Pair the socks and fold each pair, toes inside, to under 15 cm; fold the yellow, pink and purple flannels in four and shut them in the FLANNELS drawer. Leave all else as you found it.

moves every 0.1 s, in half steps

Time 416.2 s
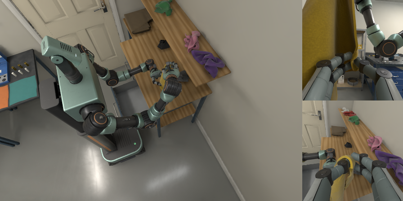C564 R515705405502544590596474511000t500493646i512505647m488505647e478749339 L502757407535474410407500464000t500511646i512492647m488495647e407773433

hold
hold
R503512486497500501500 L497498525514498503500
R511528472493498502500 L497498548525494507500
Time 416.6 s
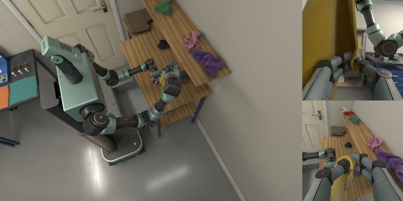C564 R516706404502545589596474511000t500493646i512505647m488505647e478749337 L502757409535477409407500464000t500511646i512492647m488495647e407773434

R515534467490498503500 L497498559531492510500
R515536467490498503500 L497498559531494510500
R515536467492498503500 L497498559531494510500
R515536467492498503500 L496498554529494509500
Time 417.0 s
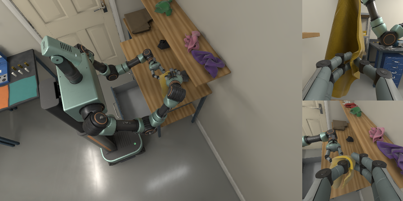C564 R519714397499550586596477514000t500493646i512505647m488505647e479751329 L502758422541500409409502459000t500511646i512492647m488495647e405771446

R512538475492500503500 L500494545527494508500
R509540482493500502500 L503492536525494507500
R509540488493498502500 L504492529525494507500
R511542489493498502500 L504490529525496507500
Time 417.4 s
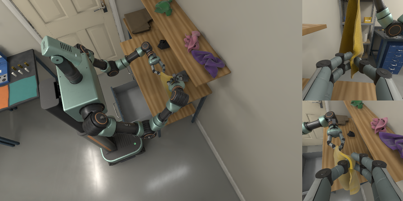C564 R522723393498555584596479516000t500493646i512505647m488505647e478753324 L503757430544520413410505456000t500510646i512492647m488495647e406769453

R511542489493498502500 L504490529524496509500
R509542488493500502500 L506490530523494507500
R509542488492500503500 L506492530523494507500
R508542490493500502500 L504490527525494507500
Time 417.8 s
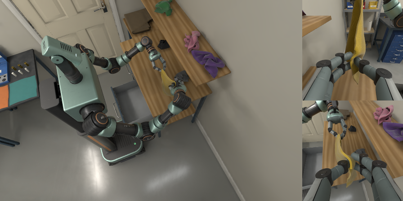C564 R525732391496559581597482518000t500493646i512505647m488505647e476755322 L505756437546537419412507454000t500510646i512493647m488495647e410766457

R507544492493498502500 L504490523525496507500
R506550496493498502500 L504488519525496507500
R505552498493498502500 L502488516525494507500
R504552500493500502500 L502488516522494509500
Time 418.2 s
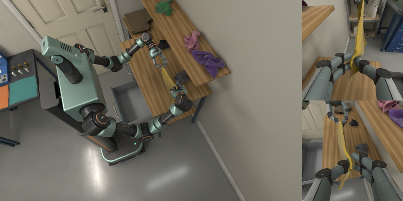C564 R526743390494563578597484520000t500493646i512505647m488505647e473758322 L506755442546554429413511452000t500510646i512493647m488495647e414763458

R504554500493500502500 L502488518524494509500
R504548500493498502500 L502488516523496507500
R501530498 L501490509516498504500
hold
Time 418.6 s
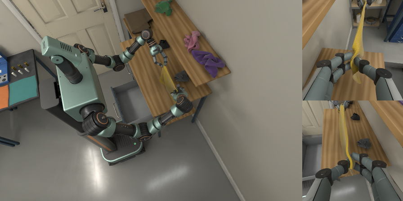C564 R528753390493566575597486522000t500493646i512505647m488505647e471760322 L507753445545566440414514451000t500510646i512493647m488495647e419760457

hold
R498496499
hold
hold
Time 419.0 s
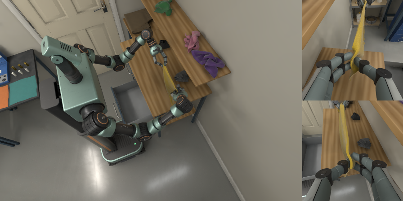C564 R528753390493566575597486522000t500493646i512505647m488505647e471760322 L507753445545566440414514451000t500510646i512493647m488495647e419760457

hold
hold
hold
hold
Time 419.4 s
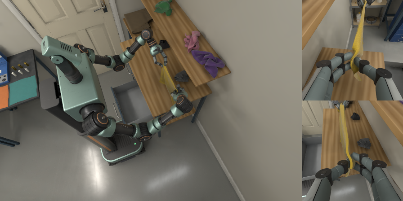C564 R528753390493566575597486522000t500493646i512505647m488505647e471760322 L507753445545566440414514451000t500510646i512493647m488495647e419760457

hold
hold
hold
hold
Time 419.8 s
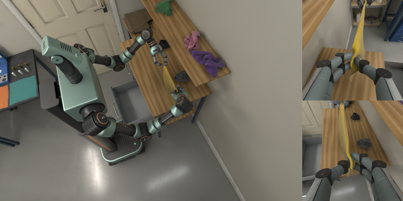C564 R528753390493566575597486522000t500493646i512505647m488505647e471760322 L507753445545566440414514451000t500510646i512493647m488495647e419760457

hold
hold
hold
hold
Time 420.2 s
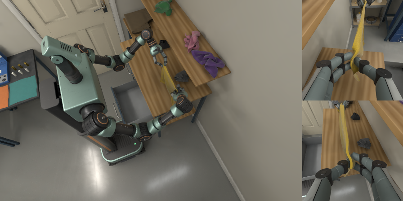C564 R528753390493566575597486522000t500493646i512505647m488505647e471760322 L507753445545566440414514451000t500510646i512493647m488495647e419760457

hold
hold
hold
hold
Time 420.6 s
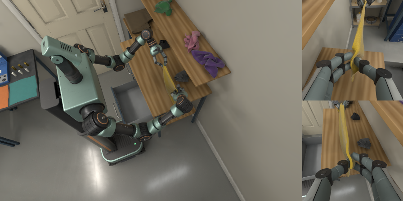C564 R528753390493566575597486522000t500493646i512505647m488505647e471760322 L507753445545566440414514451000t500510646i512493647m488495647e419760457

hold
hold
hold
hold
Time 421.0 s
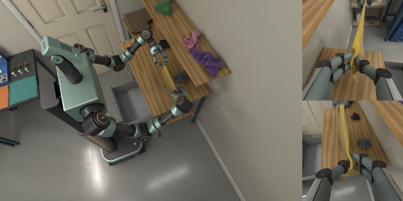C564 R528753390493566575597486522000t500493646i512505647m488505647e471760322 L507753445545566440414514451000t500510646i512493647m488495647e419760457

hold
hold
hold
hold
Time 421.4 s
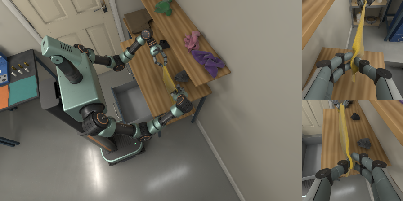C564 R528753390493566575597486522000t500493646i512505647m488505647e471760322 L507753445545566440414514451000t500510646i512493647m488495647e419760457

hold
hold
hold
hold
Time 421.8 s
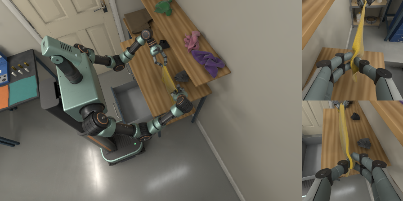C564 R528753390493566575597486522000t500493646i512505647m488505647e471760322 L507753445545566440414514451000t500510646i512493647m488495647e419760457

hold
hold
R501510496 L501514498
R504524495 L504530495
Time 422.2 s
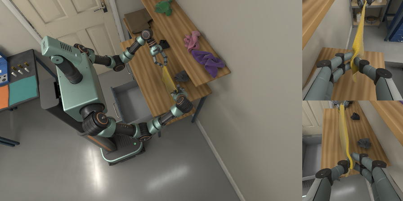C564 R528754390493566575597486522000t500493646i512505647m488505647e471760322 L507754445545566440414514451000t500510646i512493647m488495647e419760457

R507532494 L507538494
R507530492 L507536494
R505532491 L504538495
R505530493 L506536496
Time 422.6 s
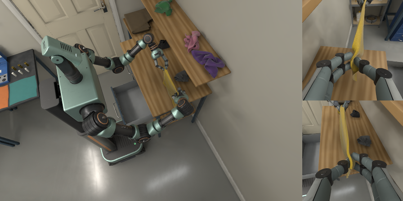C564 R530761389493566575597486522000t500493646i512505647m488505647e469761320 L509763444545566440414513451000t500510646i512493647m488495647e417763454

R507528494 L506536496
R507530494 L504536495
R500526496 L500528496
R493522495 L493522495
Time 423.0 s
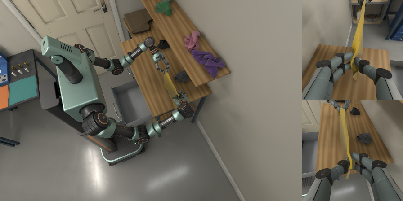C564 R531768388493566575597486522000t500493646i512505647m488505647e467763319 L510770443545566440414513451000t500510646i512493647m488495647e416764452

R489518496 L489518496
R489516496 L488518498
R491516496 L490516498
R491518496 L489520496
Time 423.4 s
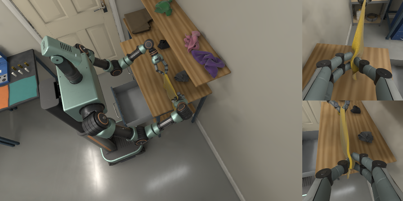C564 R529772387493566575597486522000t500493646i512505647m488505647e465765318 L508775442545566440414514451000t500510646i512493647m488495647e413766451

R483522494 L483520494
R474522490 L476520491
R468522488 L470522488
R468522488 L468522488
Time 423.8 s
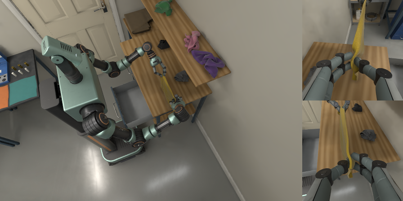C564 R525777385493566575597486522000t500493646i512505647m488505647e460768315 L504780441545566440414514451000t500510646i512493647m488495647e408769449

R470524488 L468524490
R470524488 L469524490
R470526488 L469526490
R468526488 L468528488
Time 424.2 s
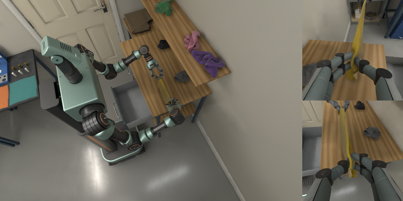C564 R519782383493566575597486521000t500493646i512505647m488505647e454771311 L498785439545566440414514451000t500510646i512493647m488495647e401772447

R466530487 L466530487
R466530487 L466530487
R466528487 L468528488
R468528488 L468530490
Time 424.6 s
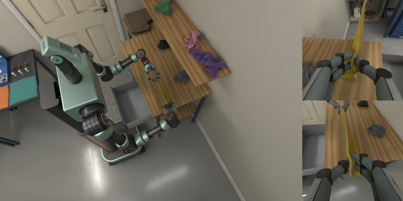C564 R512789380493566575597486522000t500493646i512505647m488505647e446773307 L491792436545566440414514451000t500510646i512493647m488495647e393775445

R470528488 L469528490
R470528488 L472528489
R472526489 L472526489
R474526490 L472524489
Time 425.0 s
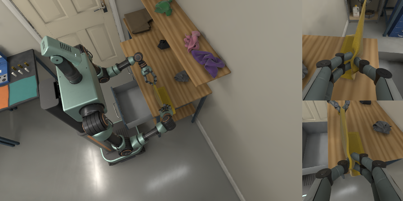C564 R507795378493566575597486522000t500493646i512505647m488505647e440775304 L486798434545566440414514451000t500510646i512493647m488495647e386777442

R472526489 L472526489
R472526489 L472526489
R472526489 L472526489
R474524490 L473524492
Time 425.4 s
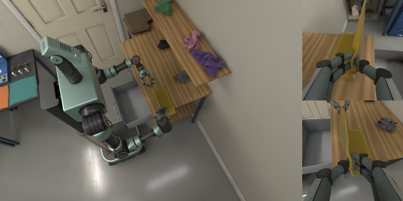C564 R501801376493566575597486522000t500493646i512505647m488505647e433776301 L480804432545566440414514451000t500510646i512493647m488495647e380778440

R483514494 L482514495
hold
hold
hold
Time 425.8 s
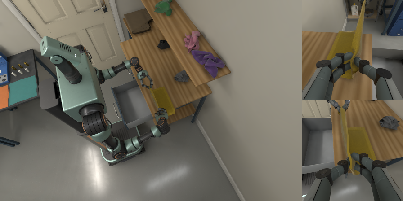C564 R499803375493566575597486522000t500493646i512505647m488505647e431776300 L478806431545566440414514451000t500510646i512493647m488495647e378778440

hold
hold
hold
hold
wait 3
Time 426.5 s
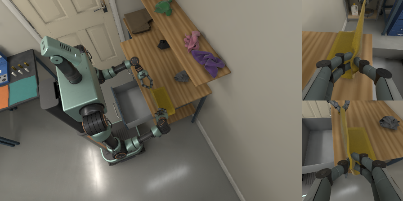C564 R499803375493566575597486522000t500493646i512505647m488505647e431776300 L478806431545566440414514451000t500510646i512493647m488495647e378778440

R510504506499502504500 L511504504499498504500
R524510511497504507500 L524510511495496507500
R530514516496504511500 L533512515495496509500
R531516514496504511500 L532512517496496509500
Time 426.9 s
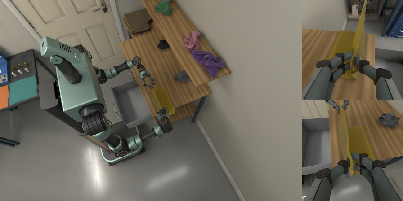C564 R503805377491567574598491520000t500493646i512505647m488505647e436776304 L482808433543566439414509449000t500510646i512493647m488495647e383777441

R529516513499504508500 L531514514496496509500
R524516511500504506500 L525516512497498507500
R522518510498504506500 L524516511498498506500
R522520510497504507500 L524516511498496506500
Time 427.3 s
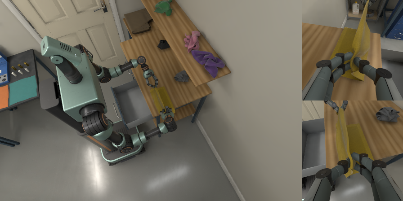C564 R509809380489567573598497517000t500493646i512505647m488505647e441775310 L489811436540567438415503447000t500510646i512493647m488495647e391776443

R524518511498502506500 L524518511498496506500
R524518509498502506500 L525518512496498505500
R522522509497504507500 L524518511495498507500
R521524508497504507500 L522520510497496507500
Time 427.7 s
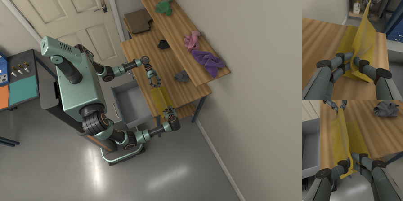C564 R514814382487568572599503515000t500493646i512505647m488505647e447774314 L494816438539567437416497446000t500510646i512493647m488495647e398774445

R520522510497504507500 L522520509497496507500
R521522508497504507500 L521520508497496507500
R521522508496504509500 L522518510497496507500
R521522508497504507500 L522520510497496507500
